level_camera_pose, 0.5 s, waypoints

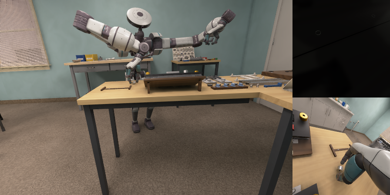R -102 179 956, -3 100 -3, -75 -4 -66, 21, tips 21 29 153, 22 87 155, 9 54 90. L 600 -50 1308, 0 100 1, 100 0 -2, 4, tips 25 -41 134, 26 -75 135, 9 -54 93. Base. Camera 969, -2 31 95, 100 5 0
R475545489497600497425496434021t500500500i500500500m500500500 L650488577500600501600500498004t500500500i500500500m500500500 B500500500

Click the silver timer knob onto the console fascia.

R474538488505600506411507454021m500501502 Lm500499500
